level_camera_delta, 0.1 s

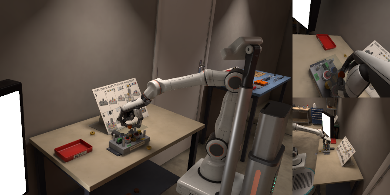R -53 683 1369, 0 100 -1, -96 0 28, 10, tips 25 44 154, 26 87 156, 9 64 89, -14 60 80, -31 60 72. Base. Camera 794, 2 34 94, 100 -6 0

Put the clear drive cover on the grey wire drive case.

R500507500500500500490t501510496i501491496m500500500r500500500l501500500
